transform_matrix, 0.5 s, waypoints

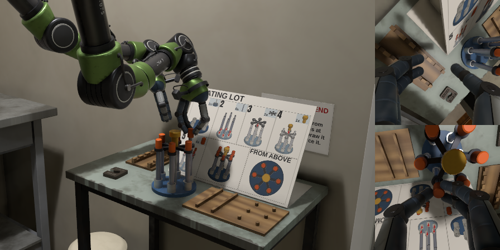R 516 -194 1022, -1 4 -100, 0 100 4, 10, tips 0 -14 145, 12 13 146, -12 12 146. L 610 -17 1009, 3 -34 -94, -75 -63 20, 44, tips 0 31 145, 12 -30 147, -12 -30 147. Camera -467 -916 1389, 77 58 -28, 61 -80 3
right matrix: -1.000 0.000 -0.008 0.516 0.000 0.999 0.040 -0.194 0.008 0.040 -0.999 1.022; gripper: 0.010; thumb: 0.000 -0.014 0.145; index: 0.012 0.013 0.146; middle: -0.012 0.012 0.146
left matrix: 0.657 -0.753 0.033 0.610 -0.701 -0.626 -0.342 -0.017 0.278 0.202 -0.939 1.009; gripper: 0.044; thumb: 0.000 0.031 0.145; index: 0.012 -0.030 0.147; middle: -0.012 -0.030 0.147

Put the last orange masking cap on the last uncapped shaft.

right matrix: -1.000 0.000 -0.008 0.516 0.000 0.999 0.047 -0.195 0.008 0.047 -0.999 1.001; gripper: 0.000; thumb: 0.000 -0.009 0.143; index: 0.012 0.008 0.144; middle: -0.012 0.007 0.145
left matrix: 0.656 -0.754 0.032 0.610 -0.702 -0.625 -0.340 -0.017 0.277 0.201 -0.940 1.009; thumb: 0.000 0.030 0.145
